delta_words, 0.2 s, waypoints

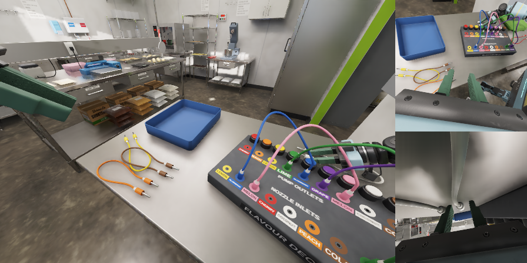R 456 398 358, -70 58 41, -51 0 -86, 36. L -202 87 179, 62 71 33, 47 0 -88, 32. Base. Head 0 37. Camera 1283, 0 60 80, 100 0 0

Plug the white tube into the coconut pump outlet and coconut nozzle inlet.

R down 4 tipaway 0 L right 0 B500500500 E499500
